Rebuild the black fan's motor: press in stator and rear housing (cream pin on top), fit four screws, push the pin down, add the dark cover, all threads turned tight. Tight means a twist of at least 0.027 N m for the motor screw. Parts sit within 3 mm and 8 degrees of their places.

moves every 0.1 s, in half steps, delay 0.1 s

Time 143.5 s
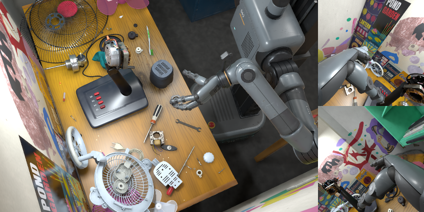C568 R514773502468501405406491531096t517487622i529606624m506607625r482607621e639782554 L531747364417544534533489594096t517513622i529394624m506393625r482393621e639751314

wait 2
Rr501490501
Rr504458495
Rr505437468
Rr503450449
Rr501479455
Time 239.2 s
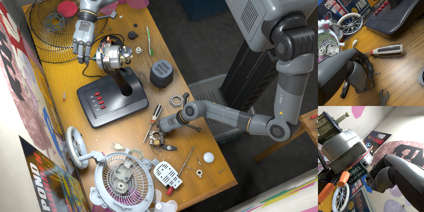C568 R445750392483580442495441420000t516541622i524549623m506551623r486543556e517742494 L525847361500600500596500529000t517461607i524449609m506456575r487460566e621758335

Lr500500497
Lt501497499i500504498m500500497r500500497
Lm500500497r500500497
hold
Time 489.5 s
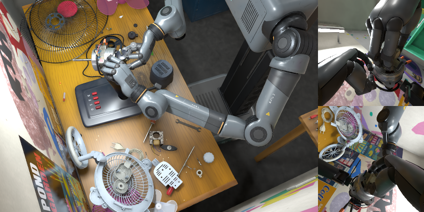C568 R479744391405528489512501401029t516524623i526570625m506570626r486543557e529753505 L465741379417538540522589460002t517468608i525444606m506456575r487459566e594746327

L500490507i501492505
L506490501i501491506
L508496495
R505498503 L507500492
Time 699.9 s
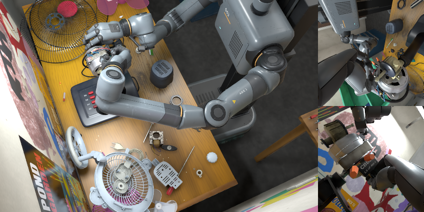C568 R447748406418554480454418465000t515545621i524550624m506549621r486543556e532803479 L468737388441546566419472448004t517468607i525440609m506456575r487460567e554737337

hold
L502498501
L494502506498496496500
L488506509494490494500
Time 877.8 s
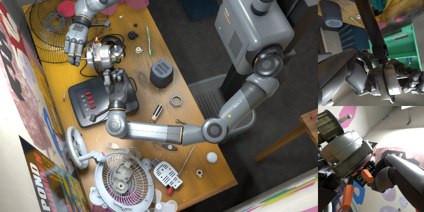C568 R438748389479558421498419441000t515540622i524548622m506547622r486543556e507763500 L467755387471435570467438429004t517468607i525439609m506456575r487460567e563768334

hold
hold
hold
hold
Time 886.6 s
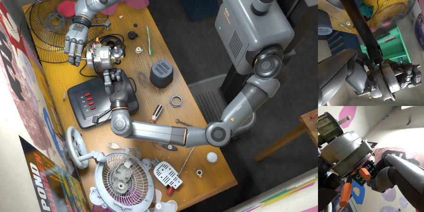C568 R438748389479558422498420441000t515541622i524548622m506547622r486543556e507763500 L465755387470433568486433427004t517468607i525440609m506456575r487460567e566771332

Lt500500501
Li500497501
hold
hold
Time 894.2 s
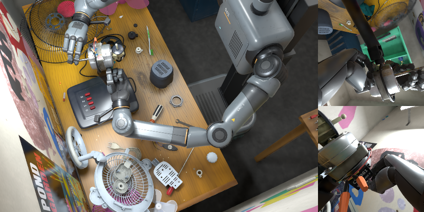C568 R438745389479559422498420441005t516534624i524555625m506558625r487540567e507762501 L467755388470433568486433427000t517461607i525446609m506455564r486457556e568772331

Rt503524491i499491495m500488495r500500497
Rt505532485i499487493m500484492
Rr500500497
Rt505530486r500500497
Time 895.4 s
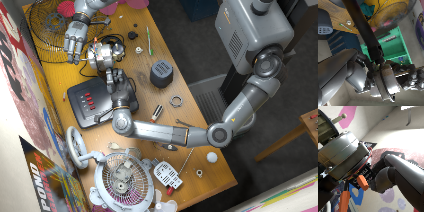C568 R437746389479559422498420441001t516537623i524553624m506556624r487542557e507762501 L467755388470433568486433427000t517461607i525446609m506455564r486457556e568772331

hold
hold
R503494502 L505496499
L508496498
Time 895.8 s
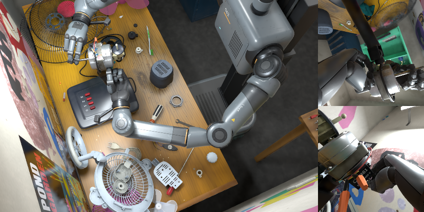C568 R438745389479559422498420440001t516537623i524553624m506556624r486542556e507762501 L467755388470433568486433427000t516461607i525447609m506455564r486457556e568772331

L510496499
L510496499
L512496500
L512496500
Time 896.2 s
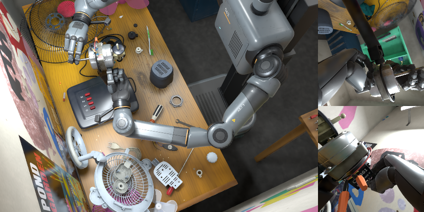C568 R438745389480559422498420441001t516537623i524553624m506556624r486542556e507762501 L467755388470433568486433427000t517461607i525447609m506455564r486457556e568772330

L513496498
L513496498
Lt503490494i499511493
Li499509495
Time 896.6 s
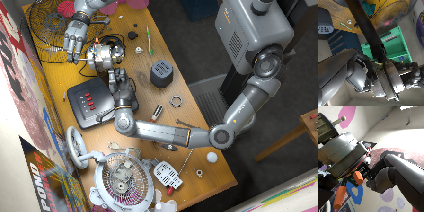C568 R437745390479559422498420440001t516537623i524553624m506555624r486542556e507762501 L469755388470433568486433427000t516458606i524450607m506455564r486457556e570772329

hold
hold
Lt503491495i499509494
hold
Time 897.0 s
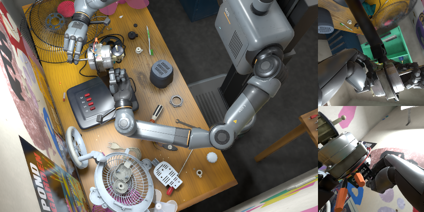C568 R437745390479559422498420440001t516537623i524553624m506555624r486542556e507762501 L469755388470433568486433427000t516459606i524451607m506455564r486457556e570772329

hold
Lt503494497i500506496m500499498r500499498
Lt502499500i500501499
Lt501502501i500499501m500500499r500499500
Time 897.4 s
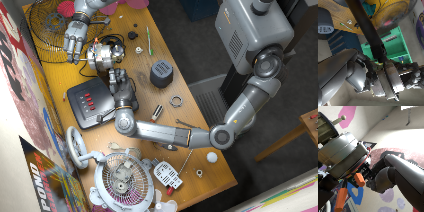C568 R437745390479559422498420440001t516537623i524553624m506555624r486542556e507762501 L469755388470433568486433427000t516459606i524451607m506454562r486457555e570772329

Lm500501503r500501503
Lm500502505r500502504
Lm500501505r500502504
hold
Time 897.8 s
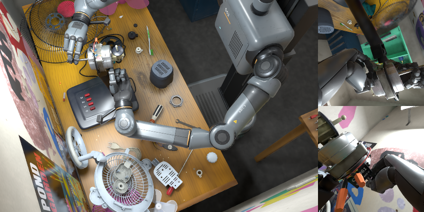C568 R437745390479559422498420440001t516537623i524553624m506555624r486542556e507762501 L469755388470433568486433427000t516461607i524450608m506456566r487458559e570772329

Lm500500502r500500502
Lr500500501
hold
hold
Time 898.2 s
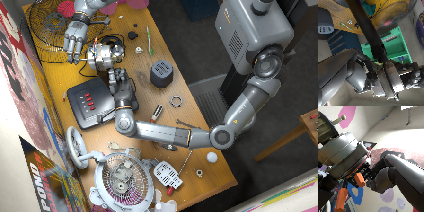C568 R437745390479559422498420440001t516537623i524553624m506555624r486542556e507762501 L469755388470433568486433427000t516461607i524450608m506456568r487459561e570772329

hold
hold
Rt505531485m500486493r500501500
Lt501499500
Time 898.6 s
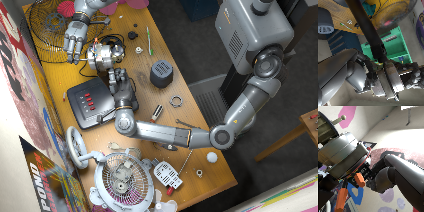C568 R437745390479559422498420440001t516537623i524553624m506555624r486543556e507762501 L469755388470433568486433427000t516461607i524450608m506456568r487459561e570772329

hold
Li500501500
hold
hold
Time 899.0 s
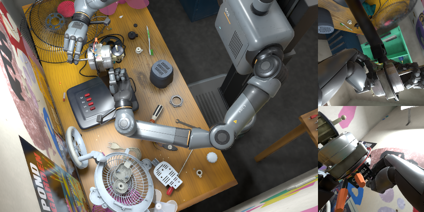C568 R437745390479559422498420440001t516537623i524553624m506555624r486543556e507762501 L469755388470433568486433427000t516461607i524450608m506456568r487459561e570772329

hold
hold
hold
hold
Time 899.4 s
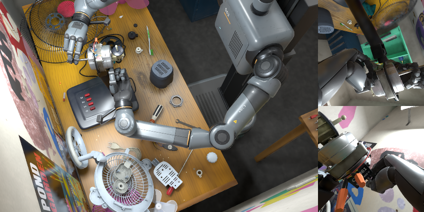C568 R437745390479559422498420440001t516537623i524553624m506555624r486543556e507762501 L469755388470433568486433427000t516461607i524450608m506456568r487459561e570772329

hold
hold
hold
hold
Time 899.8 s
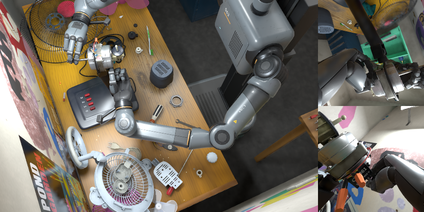C568 R437745390479559422498420440001t516537623i524553624m506555624r486543556e507762501 L469755388470433568486433427000t516461607i524450608m506456568r487459561e570772329

Lt501498499i500501499
hold
hold
Lt501499500i500501500
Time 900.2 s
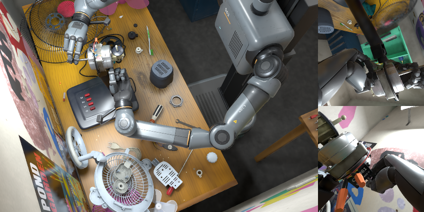C568 R437745390479559422498420440001t516537623i524553624m506555624r486543556e507762501 L469755388470433568486433427000t516461607i524450608m506456568r487459561e570772329

hold
hold
hold
hold
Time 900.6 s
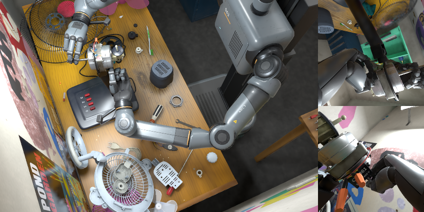C568 R437745390479559422498420440001t516537623i524553624m506555624r486543556e507762501 L469755388470433568486433427000t516461607i524450608m506456568r487459561e570772329

hold
hold
L502500501506502501500i500500499m500500501r500500501
L500502500512502503500t501502500i501496500m500500503r500501502
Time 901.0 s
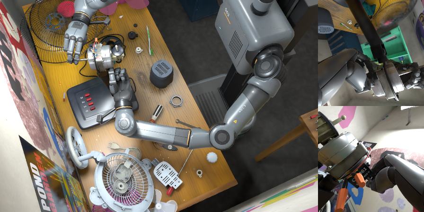C568 R437745390479559422498420440001t516537623i524553624m506555624r486543556e507762501 L469755388470432567485434426000t516461607i524450608m506456569r487459561e569773330

L497504501515504502500t501506500i501491501m500500505r500501505
L497504501515504502500t501507500i501491501m500500505r500501505
L496502502511502502500i501493501
L495496504
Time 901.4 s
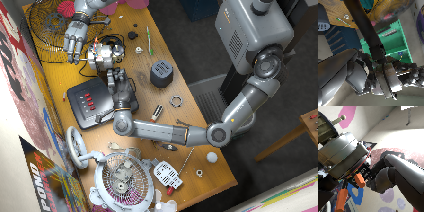C568 R437745390479559422498420440001t516537623i524553624m506556624r486543556e507762501 L468756388473425560485442420003t518467607i525440609m506456574r487460566e568776333

Rt506532485m500487494 L495492504i500499500
L498494503
L498494503
hold
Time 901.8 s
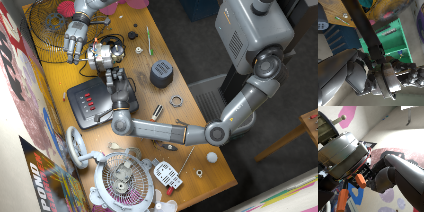C568 R437746389479559422498420440001t516537623i524553624m506556624r486543556e507762501 L467755388473425560484442420004t518468607i525440609m506456574r487460567e567776334

hold
hold
hold
hold
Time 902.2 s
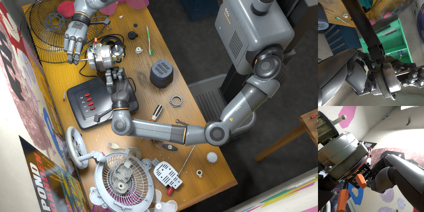C568 R437746389479559422498420440001t516537623i524553624m506556624r486543556e507762501 L467755388472425560484442420004t518468607i525440609m506456574r487460567e567776334

Li500499501
hold
hold
hold
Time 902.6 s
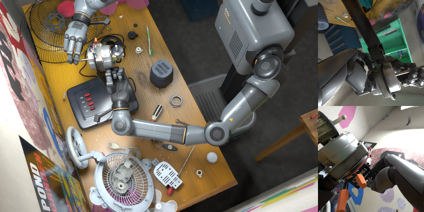C568 R437746389479559422498420440001t516537623i524553624m506556624r486543556e507762501 L467755388472425560484442420004t518468607i525439609m506456574r487460567e567775334

hold
hold
hold
hold
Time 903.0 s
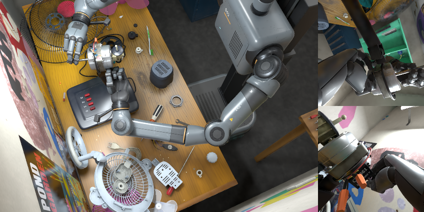C568 R437746389479559422498420440001t516537623i524553624m506556624r486543556e507762501 L467755388472425560484442420004t518468607i525439609m506456574r487460567e567775334

hold
hold
hold
hold
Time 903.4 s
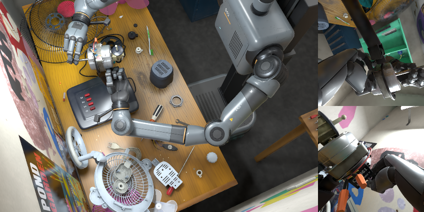C568 R437746389479559422498420440001t516537623i524553624m506556624r486543556e507762501 L467755388472425560484442420004t518468607i525439609m506456574r487460567e567775334

hold
hold
L498494508t500498500i500502500
L494490510t500495500i500505500
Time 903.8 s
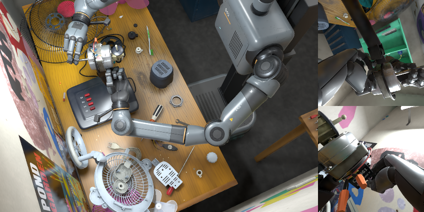C568 R437745389479559422498420440001t516537623i524553624m506556624r486543556e507762501 L467755388472425560484442420003t518468607i525440609m506456574r487460567e566775334

hold
Lt500501501i500504501
Li500504500
Lt501499500i500501499
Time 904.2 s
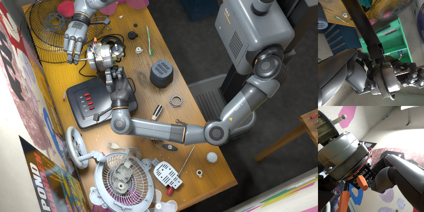C568 R437745389479559422498420440001t516537623i524553624m506556625r486543556e507762501 L467754389472425560484442420000t517466607i525446609m506456574r487460567e566775335

Lt501494497i500504496m500500498r500500498
Lt502490496i500507495m500500497r500500497
Lt502490495m500500497r500500497
Rt507531485m500485493 Lt502490496i499508496m500500497r500500497
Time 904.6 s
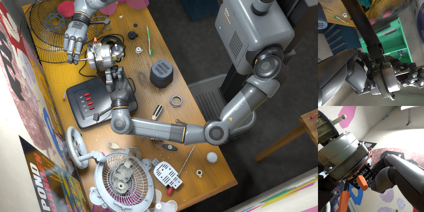C568 R437745389479559422498420440001t516537623i524553624m506556625r486543556e507762501 L466754389473425560484442420000t517464606i525447607m506456572r487460564e566775335

Lm500500497r500500497
Lm500500497r500500497
Lt503490496i499509495m500500497r500500497
L501496503t504488494i499511493m500500497
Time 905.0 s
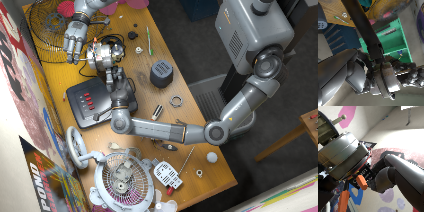C568 R437745390479559422498420440001t516537623i524553624m506556625r486543556e507762501 L466754389473425560484442420000t515461605i524448607m506456568r487460560e566775335

Li499511493m500500497r500499498
L504496500t504489495i499512493m500500497r500499498
L506496501e502492492
L506496501t504490496m500499498r500499499e502494492
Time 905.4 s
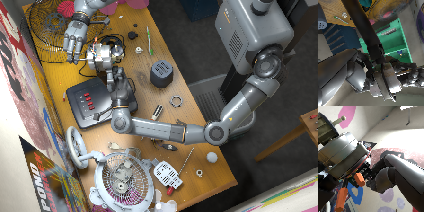C568 R437745390479558422498420441000t516537623i524553624m506556625r486543556e507762501 L467755390472425560484442420000t515456604i524452606m506456564r487459558e566775334

L507494500t504490495i499510494
R505496499500500500500 L508494498t504491496i499510494r500499499
R504496500 L511496497t504491497i499510494r500499499
Li499511493
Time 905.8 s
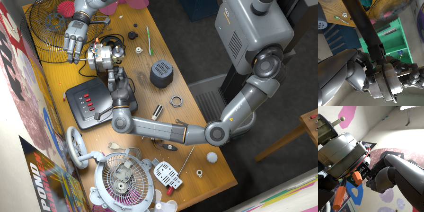C568 R437745390479558422498420441000t516537623i524553624m506555625r486543556e507762501 L468755390473425560484442420000t514452603i524455606m506455563r486458556e567775333

Lt505491496i499511492
Rt506531485i499491496 Li499511492
Rt506528486i499490496
Rm500492495 L503494502t506491495
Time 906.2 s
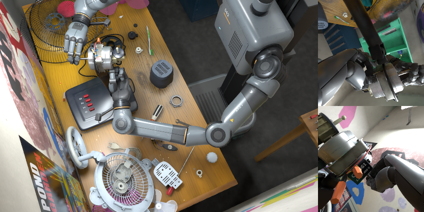C568 R437746389479559422498420440000t517541622i524549622m506550623r486543556e507763501 L468755389473425560485442420000t514451604i524456606m506455563r486457556e568775333

R506496501 L506496501
Rt506529485
Ri499489495m500491495
Rt504527487m500490494 Lt505492495i499509492
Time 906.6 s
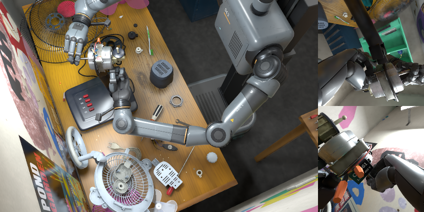C568 R438747389479558421498419441000t516542622i524550623m506550623r486543556e507763501 L468755389473425560485442420000t514451604i524456606m506455563r486457556e568775333

hold
Lt504495497i500506495m500499498r500499499
Rm500489494 L501496503t503500500i500502498r500499498
L498494503t502505502i500497501m500499497r500499498
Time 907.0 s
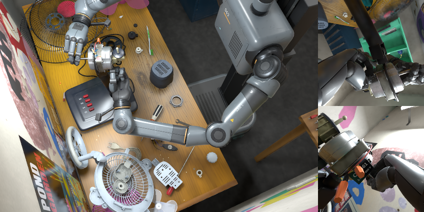C568 R438747389479558421498419441000t516543622i524550623m506549623r486543556e507763501 L468755389473425560485442420000t513452603i524455606m506454562r486456555e568775333

Lt502505502i500497501m500501502r500501501
Rt506528486i499488494m500489493 L501492503t501508503i500492503m500502505r500502504
Lt502506503i500495502m500502508r500502507
Lt504499501i500502499m500501506
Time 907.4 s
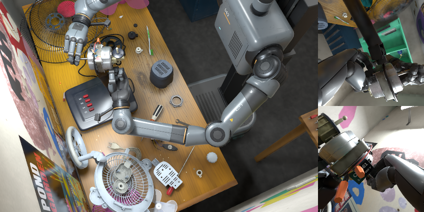C568 R437747389479558421498420441000t516543622i524550623m506549623r486543556e507763501 L467755389472425560485442420000t513455603i524451607m506456566r487459559e567775333

Lt504492497i499509494m500500501r500500501
Rt505527486 Lt505491497i499510494m500500498r500499498
R502494504 Lt505491496i499512492m500500497
Lt504496499i499508495m500500497r500499497
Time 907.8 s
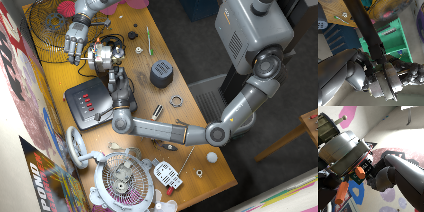C568 R438747389479558421498420441000t515543622i524550623m506549623r486543556e507763501 L467754389473425560485442420000t514451603i524454606m506456566r487458559e567775333

Rt504521490i499491496m500492495 Lt504499501i500505498
Rt504519492i499492497m500494496 Lt505499501m500499498
Lt505498501i500506497r500500499
Rt503516494i499493497m500495497
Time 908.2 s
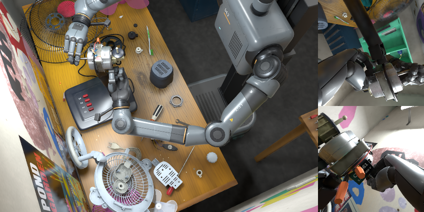C568 R437747389479558422498420441000t516542622i524550624m506549623r486543556e507763501 L467755389473425560485442420000t514452604i524454607m506455564r486457557e567775333

Rt504518493m500494497
Rt504520492i499492496m500493496
Rt503513495i500495498m500496498
hold
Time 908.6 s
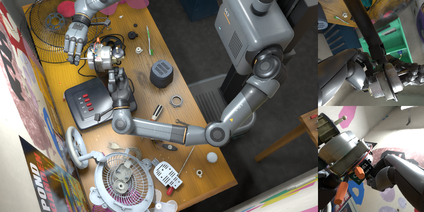C568 R437747389479558422498420441000t516542623i524551624m506549623r486543556e507763501 L467755389473425560485442420000t514452604i524454607m506455564r486457557e567775333

hold
Rt502512496m500496498 Lt505496499i499508495
Lt505494498i499509494
Lt505493497i499510493
